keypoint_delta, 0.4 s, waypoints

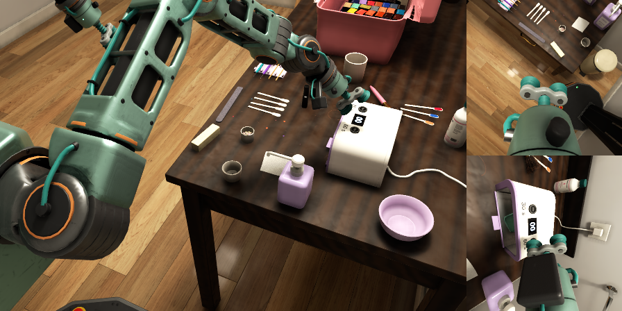R 260 588 757, 72 69 2, 69 -72 -1, 40. L -287 465 851, 48 87 11, 3 11 -99, 40. Camera 1506, -2 70 71, 100 3 0

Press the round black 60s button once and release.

R531506477496503500498504500 L500500500
